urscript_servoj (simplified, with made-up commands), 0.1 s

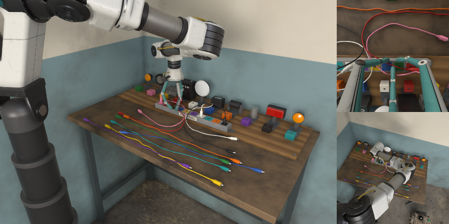R joints 51 57 -73 95 66 -76 8, 543 -379 50, 1 -1 -100, 86 50 0, 23, tips 0 -18 199, 15 9 199, -16 9 199. Torso joints 496. Base. Camera -589 -516 608, 88 13 -46, 14 -99 -1
servoj([0.8870, 0.9903, -1.2761, 1.6611, 1.1585, -1.3180, 0.1410])
rq_move(221)
set_thumb([0.000, -0.018, 0.199])
set_index([0.015, 0.009, 0.199])
set_middle([-0.016, 0.009, 0.199])
set_torso([0.496])
set_base([0.000, 0.000, 0.0000])

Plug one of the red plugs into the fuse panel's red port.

servoj([0.8100, 1.0531, -1.3065, 1.8270, 0.9271, -1.2407, 0.3199])
set_index([0.016, 0.009, 0.199])
set_middle([-0.016, 0.010, 0.199])
set_base([0.000, 0.000, 0.0002])
